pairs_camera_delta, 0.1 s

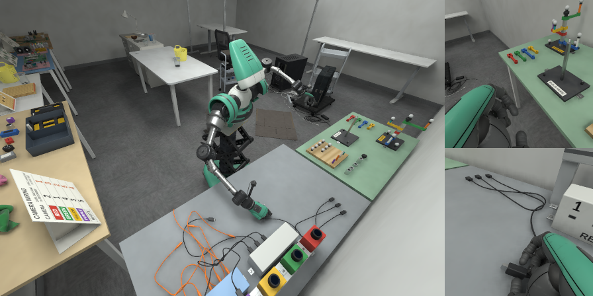R 232 354 1061, 28 37 89, 80 43 -43, 12, tips 17 28 106, 17 66 107, 6 43 74, -10 40 66, -21 39 60. L 714 -332 1510, 21 94 28, -89 30 -35, 14, tips 17 -27 107, 17 -68 108, 6 -43 74, -10 -40 66, -21 -39 59. Base. Camera 1748, 2 -74 -68

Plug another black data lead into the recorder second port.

R: position x=+0 y=+0 z=+1 rotation rx=+0.0 ry=+0.0 rz=+0.0 grip=-4 thumb thumb_x=+0 thumb_y=+1 thumb_z=+0 index index_x=+0 index_y=-5 index_z=+0 middle middle_x=+0 middle_y=+0 middle_z=+0 ring ring_x=+0 ring_y=+0 ring_z=+0 little little_x=+0 little_y=+0 little_z=+0 | L: position x=+0 y=+0 z=+0 grip=-1 thumb thumb_x=+0 thumb_y=+0 thumb_z=+0 index index_x=+0 index_y=+0 index_z=+0 middle middle_x=+0 middle_y=+0 middle_z=+0 ring ring_x=+0 ring_y=+0 ring_z=+0 little little_x=+0 little_y=+0 little_z=+0 | base forward=+0 left=+0 turn_left=+0.0
